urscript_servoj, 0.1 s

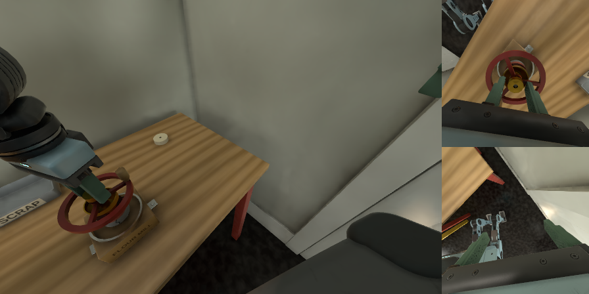R joints 56 130 11 112 -40 104 -156, 299 -399 344, 0 0 -100, 0 -100 0, 110. L joints 134 38 -80 114 -75 102 -139, 446 147 159, 0 0 -100, 60 80 0, 40. Torso joints 304. Base. Camera 223 -29 410, 69 -26 -68, -35 -93 0
servoj([0.9746, 2.2775, 0.1937, 1.9490, -0.6924, 1.8211, -2.7193]) # right
rq_move(0) # right
servoj([2.3474, 0.6629, -1.3922, 1.9812, -1.3081, 1.7768, -2.4221]) # left
rq_move(162) # left
set_torso([0.304])
set_base([0.000, 0.000, 0.0000])

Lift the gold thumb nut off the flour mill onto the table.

servoj([0.9756, 2.2758, 0.1919, 1.9511, -0.6937, 1.8204, -2.7188]) # right
servoj([2.4024, 0.6691, -1.4612, 1.9819, -1.2837, 1.7293, -2.3256]) # left
rq_move(205) # left
set_torso([0.305])
set_base([0.000, 0.000, -0.0002])
